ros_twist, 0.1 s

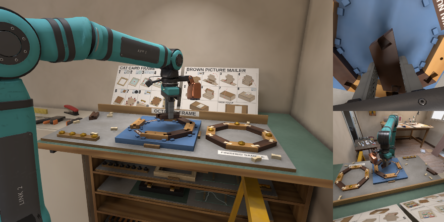R 626 -102 95, 2 2 -100, 75 67 3, 35. Base. Camera -138 -460 338, 87 42 -26, 44 -90 1

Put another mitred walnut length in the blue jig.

twist: {linear: {x: 0.086, y: 0.210, z: -0.012}, angular: {x: 0.04, y: -0.03, z: 0.47}}
gripper: {position: 0.000}
cmd_vel: {linear: {x: 0.000, y: 0.000}, angular: {z: 0.00}}
